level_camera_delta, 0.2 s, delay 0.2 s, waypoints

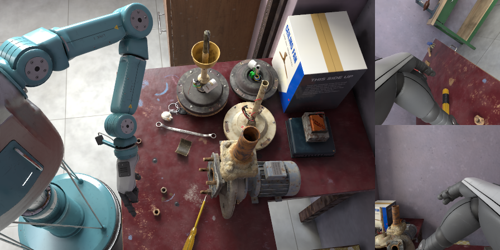R -271 701 -6, 40 60 69, 90 -40 -17, 96, tips 15 -12 123, 21 106 124, 4 106 125. L -149 1086 272, 24 94 -24, 3 24 97, 72, tips 15 12 123, 15 -105 124, 6 -43 74. Camera 1256, 0 91 41, 100 0 0

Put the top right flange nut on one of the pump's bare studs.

R500500501 L504506500500500500497t500497501i500503501m500500500
